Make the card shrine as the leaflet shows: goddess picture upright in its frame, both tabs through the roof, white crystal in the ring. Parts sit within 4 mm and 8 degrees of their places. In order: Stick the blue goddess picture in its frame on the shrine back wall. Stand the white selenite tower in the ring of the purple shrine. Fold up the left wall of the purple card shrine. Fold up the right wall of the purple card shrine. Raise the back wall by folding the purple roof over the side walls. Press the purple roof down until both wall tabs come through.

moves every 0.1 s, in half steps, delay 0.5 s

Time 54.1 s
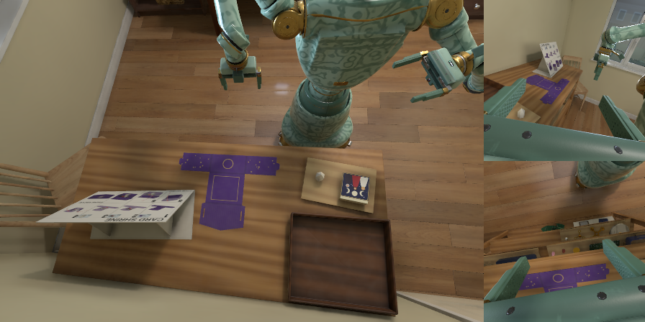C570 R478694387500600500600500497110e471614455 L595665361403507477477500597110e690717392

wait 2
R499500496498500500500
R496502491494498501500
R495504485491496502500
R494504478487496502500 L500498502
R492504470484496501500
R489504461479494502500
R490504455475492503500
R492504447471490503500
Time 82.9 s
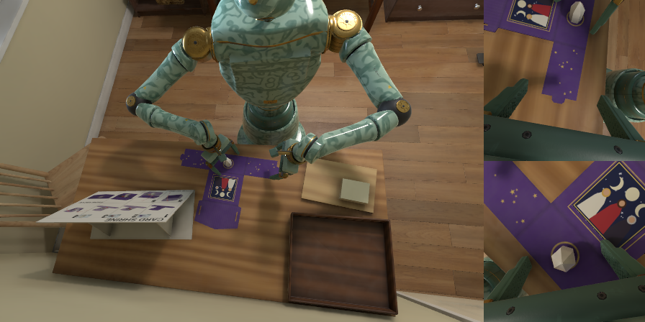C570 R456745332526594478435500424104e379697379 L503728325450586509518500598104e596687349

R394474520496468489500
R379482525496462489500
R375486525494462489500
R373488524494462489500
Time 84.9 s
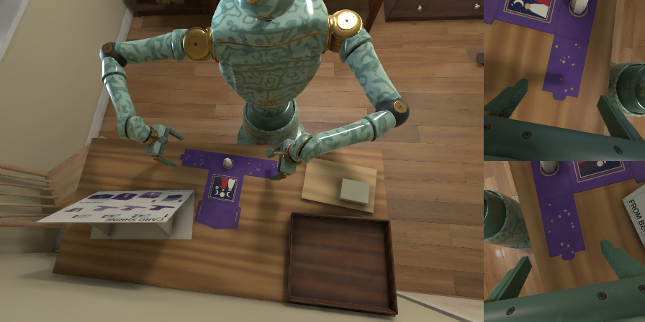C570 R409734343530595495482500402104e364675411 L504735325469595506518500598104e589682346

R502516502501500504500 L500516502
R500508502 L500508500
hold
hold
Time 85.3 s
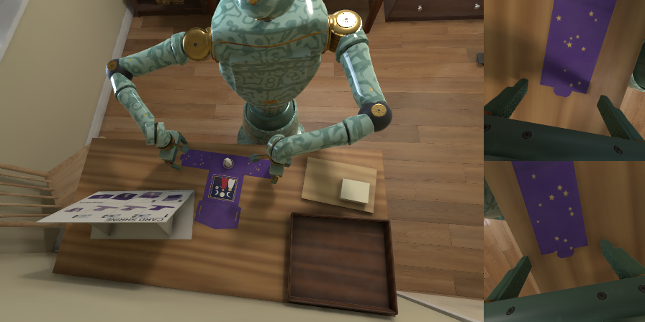C570 R408744342503600499482500402104e366683402 L505745325497600501519500598104e575678342

L500502502
L500504502
R500500500 L500500500
hold
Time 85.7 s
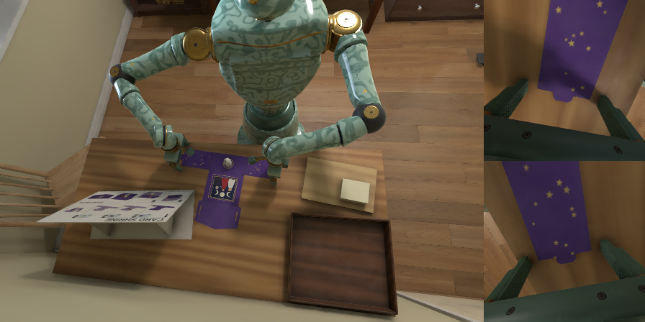C570 R408747343500600500482500402104e367685401 L505748325500600500519500598104e574679342

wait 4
R500500502500500500472 L500500502500500500472
hold
hold
R500500500500500500497 L500500500500500500497
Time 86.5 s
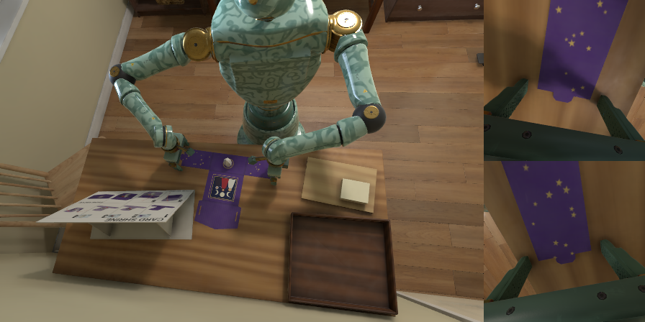C570 R408747343500600500482500402104e367685401 L505748325500600500519500598104e574679342

hold
hold
hold
hold
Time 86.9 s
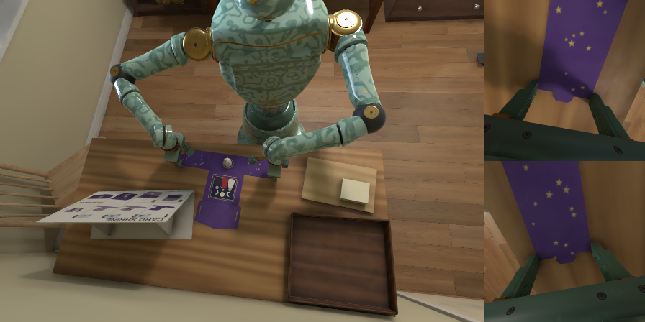C570 R408747343500600500482500402077e367684401 L505749325500600500519500598077e574679342

hold
L500502500
hold
R500502500
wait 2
R500496500 L500496502
R500490502 L499490506
R500480502498498498500 L497480516500496502500
R500472502499494496500 L493472525499494504500
R500468502499492496500 L490468533501492504500
R500466500499490494500 L487468538501490506500
R504462499499490485500 L482464539501490515500
R512458502498492477500 L479458537504492523500
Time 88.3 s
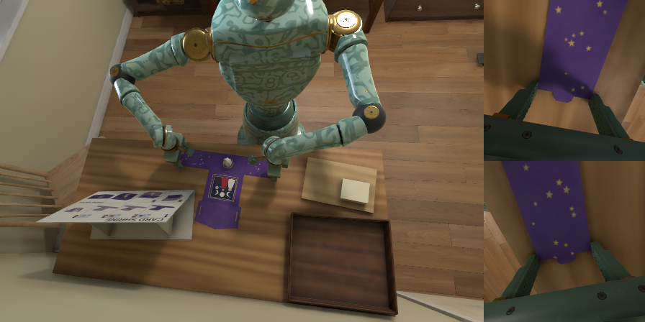C570 R407746343500600500483500402077e367684402 L505747326500600500518500598077e574678342

R524450501498494467500 L470450529504494533500
R535444499498496459500 L459444521504496542500
R545444497497498455500 L448446514505500546500
R554446496495500454500 L441450509505500546500
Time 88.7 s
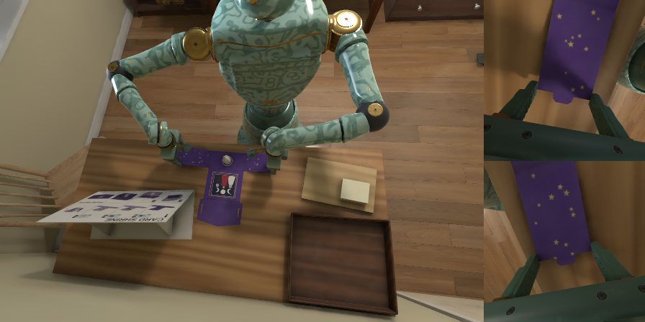C570 R407739343504600499490500401078e366680404 L503741333496600500511500599078e577677342

R564456496495500462500 L436456506505500538500
R568464497497500471500 L432466505503500529500
R572474496499500475500 L426476506502500523500
R574484496500500478500 L423486508502500523500
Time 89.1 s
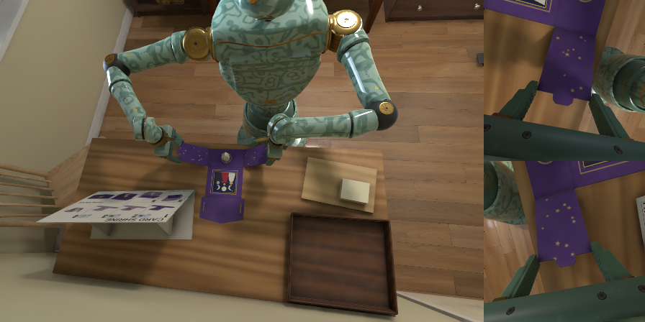C570 R414726343533594499494501400078e365676408 L494728338467594502507501600078e584681344

R572496496500500480500 L423500508502500523500
R570504497499500482500 L426510506502500521500
R555508498499500484500 L427522506502500519500
R537510499500500488500 L429530507502500519500
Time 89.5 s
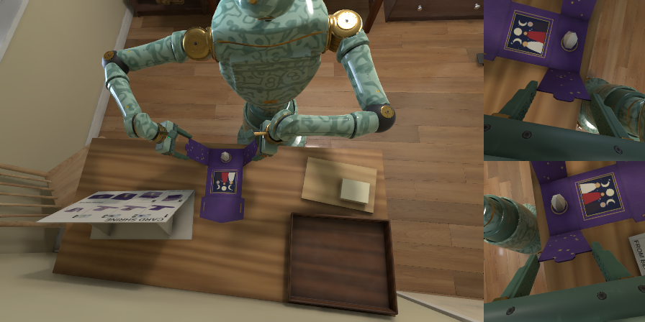C570 R426719342552585497494500400078e365677407 L482720339448586503507500600078e580686344

R520506500 L440538507502498519500
R508504500500500498500 L452538505501498515500
L469532502500498508500
L484522501
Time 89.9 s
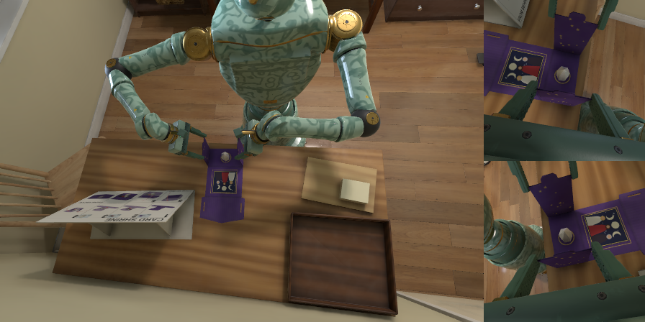C570 R441718341563577496494500400078e366681403 L466719340435576504507501600078e571694344

L494512501
hold
hold
L500500500500500500500
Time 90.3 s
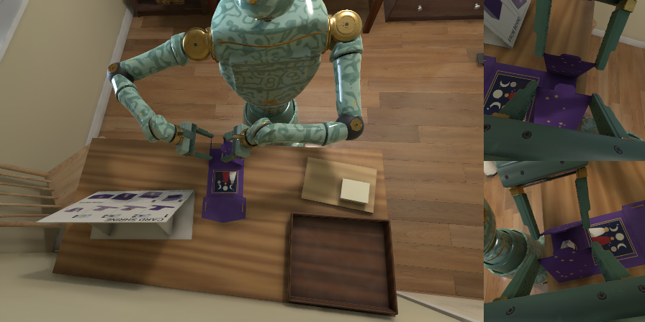C570 R445719341567574496495500400077e367683401 L454725341426567505507500600078e564703346

hold
hold
hold
R498502500500502502493 L500500500500500500526
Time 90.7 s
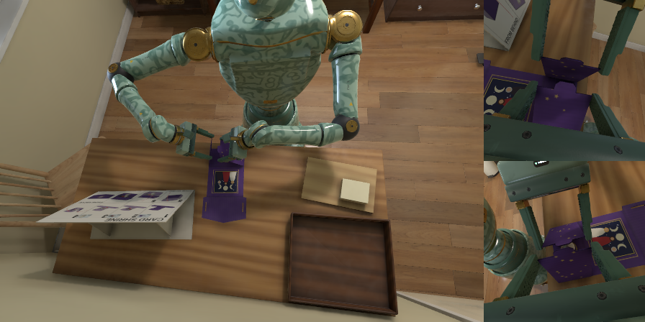C570 R445719341567574496495500400077e367683401 L452727341426567505507500600077e564703347

hold
hold
hold
hold
L504498501
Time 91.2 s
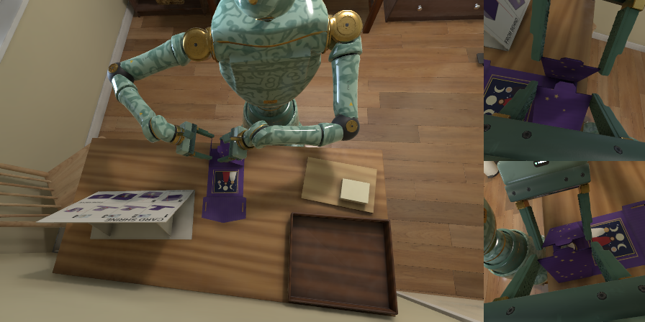C570 R445719341567574496494500400077e367683401 L452727341425566506507499600101e564703347

L508498502498500498500
L518482499
L533460498498500498500
R500504500500500500500 L554440494501498496500
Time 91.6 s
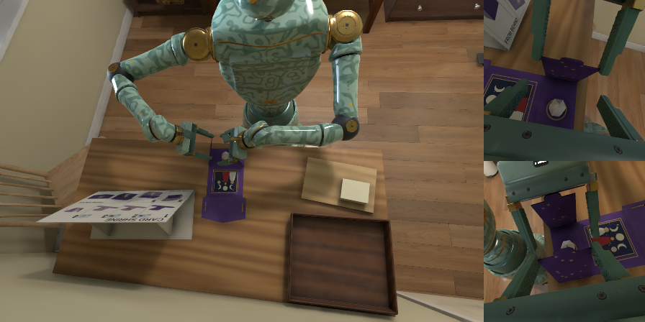C570 R445719341567574496494500400077e367683401 L452727341425566506507499600103e564703347

R504504501 L569430491503496494500
R514510501501500496500 L581436481509492494500
R527516499500500492500 L587450470515488495500
R531522498500500490500 L579470450523480496500
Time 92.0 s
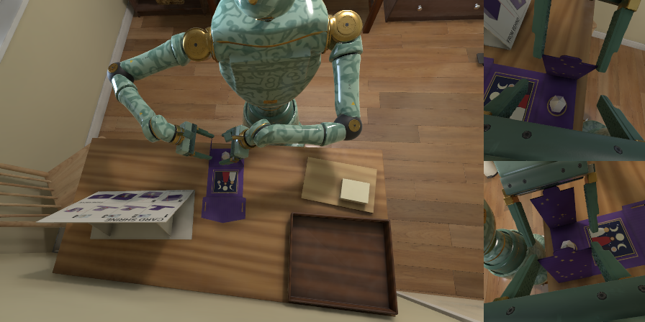C570 R445719341567574496494500400077e367683402 L458721340427568505507500600103e567700346

R531524500500500492504 L564492433533470500500
R522520500499500494500 L544512419542462506500
R514514503499500496500 L526526409545456511500
R505508505496500499500 L512534409542452512500
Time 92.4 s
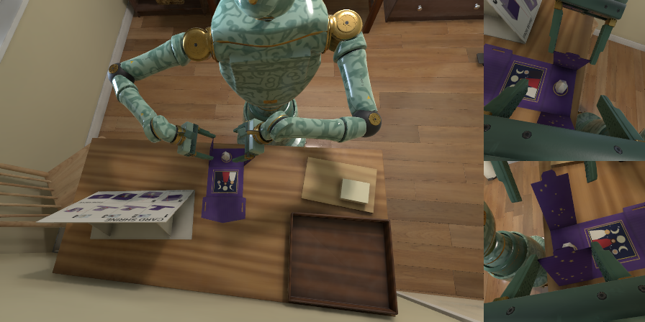C570 R449720341570571495494500400077e367684401 L476709335429570504499492600103e581692345

R500502508492500500500 L502538415538448515500
R498498508490500500500 L495542422531444518500
R498498508490498500500 L492546425527442517500
R498498508489500502500 L492546427525440517500
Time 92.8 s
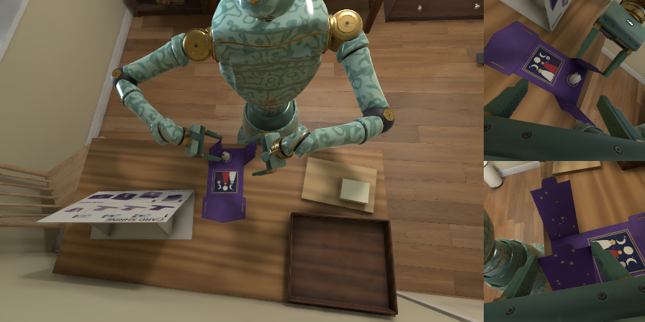C570 R454723341574568494494499400077e368687399 L484712317424565504472462588103e587696348

R500498508489500502500 L491548429523438517500e473554521
R498498508 L493544431521442516500
R499498506496500499500 L494542436521446516500
L495532450516458513500
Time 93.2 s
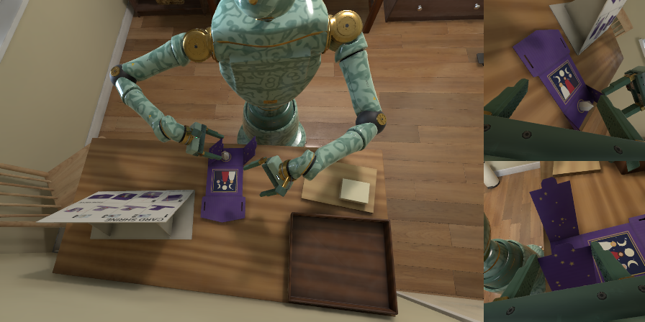C570 R454723342573567490494492401077e367685402 L483722300418556486447438558103e584705350

L496520469511472508500
L497508485503484505500
L499502496500494502500
hold
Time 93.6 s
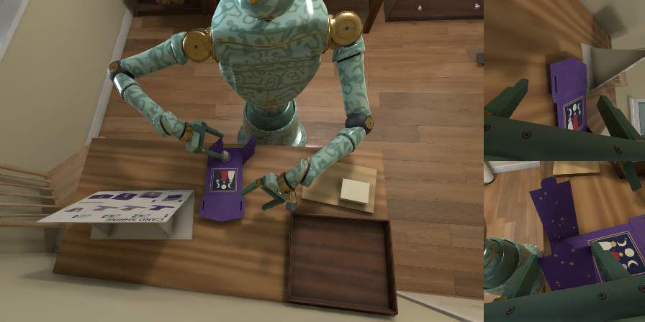C570 R453723344573567487494488401077e366683405 L482731287422552465439425526103e577715354

hold
hold
hold
hold
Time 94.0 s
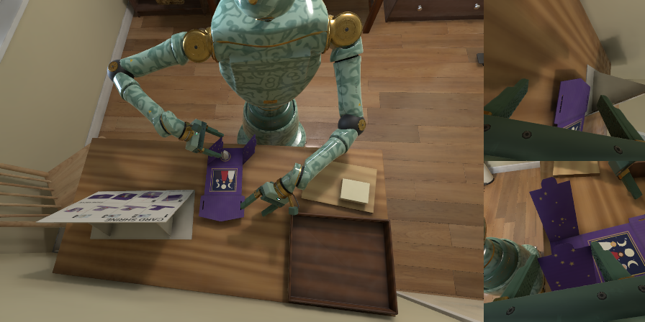C570 R454723344573567487494488401077e366683405 L482734282425550457440422514103e574718355

R502500500
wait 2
L494508501502498502460
L485516501501496506460
L477526504502494509460
L471530503504494511471
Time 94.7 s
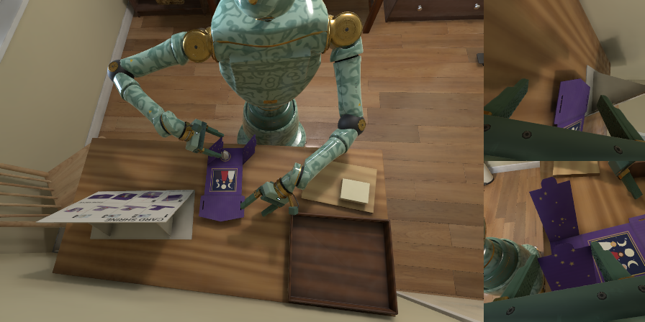C570 R454723343573567487493488401077e366683405 L482733282425550457439422514103e574718355

L463522503502496511500
L459512502500498508500
L461500503494498509500
L464490505488502512500
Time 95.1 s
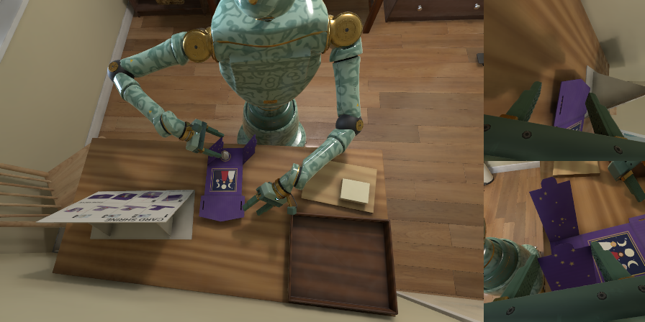C570 R454723343573567487493488401077e366683405 L479737282424548456442419511058e571720357

L478476510478508518500
L491462513469512525500
R502502498504498501500 L499458516466516528500
R503502494508498500500 L501456516468522528500
